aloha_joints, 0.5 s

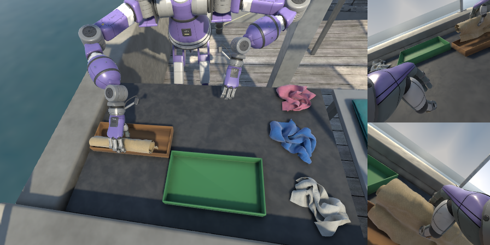R joints 120 43 -109 79 46 -39 70, 710 -235 910, 24 2 -97, 97 -7 24, 48, tips 16 16 124, 21 79 126, 4 78 125, -13 76 122. L joints 116 79 -104 139 44 -53 78, 421 196 903, 0 -24 -97, -100 3 0, 32, tips 14 -23 124, 21 -71 126, 4 -71 125, -13 -71 122. Torso joints 399. Base. Camera 1050 122 1647, -52 -12 -85, -7 99 -11
[2.018, 1.381, -1.820, 2.429, 0.767, -0.919, 1.368, 0.34, 0.014, -0.023, 0.124, 0.021, -0.071, 0.126, 0.004, -0.071, 0.125, -0.013, -0.071, 0.122, 2.096, 0.747, -1.894, 1.385, 0.800, -0.689, 1.216, 0.49, 0.016, 0.016, 0.124, 0.021, 0.079, 0.126, 0.004, 0.078, 0.125, -0.013, 0.076, 0.122, 0.399, 0.000, 0.000, 0.000]

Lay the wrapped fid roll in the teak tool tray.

[2.017, 1.381, -1.821, 2.429, 0.766, -0.918, 1.369, 0.34, 0.015, -0.024, 0.125, 0.021, -0.071, 0.126, 0.004, -0.071, 0.125, -0.013, -0.071, 0.122, 2.079, 0.740, -1.894, 1.373, 0.779, -0.678, 1.232, 0.34, 0.015, 0.024, 0.123, 0.021, 0.075, 0.125, 0.004, 0.077, 0.125, -0.013, 0.074, 0.122, 0.399, 0.000, 0.000, 0.000]
